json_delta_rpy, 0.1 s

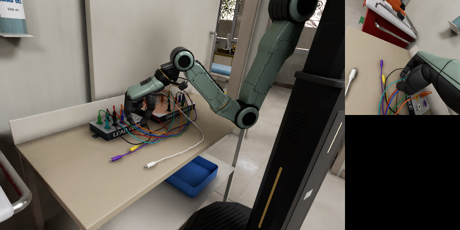R 238 479 104, 11 4 -99, 29 95 7, 8, tips 19 37 148, 21 75 150, 8 53 89, -13 48 79. Base. Camera -378 748 424, 76 -51 -40, -52 -85 9

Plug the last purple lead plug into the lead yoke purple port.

{"arm": {"position": {"x": -3.8, "y": 2.2, "z": 0.4}, "rotation": {"roll": -0.2, "pitch": -2.9, "yaw": 6.5}}}
